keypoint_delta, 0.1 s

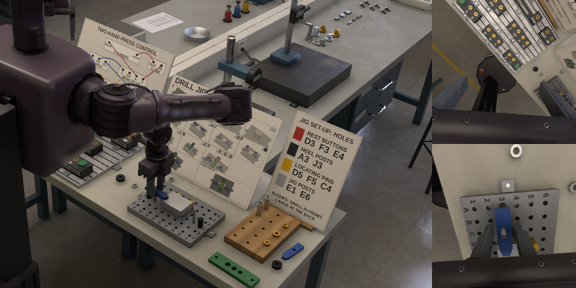R -81 1207 1495, 0 100 0, 60 0 80, 32. L -412 821 1696, 0 100 0, 99 0 14, 110. Base. Camera 1274, 5 57 82, 100 -8 0

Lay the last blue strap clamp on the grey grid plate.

R500493500500500499500500499 L500500500 B500500500
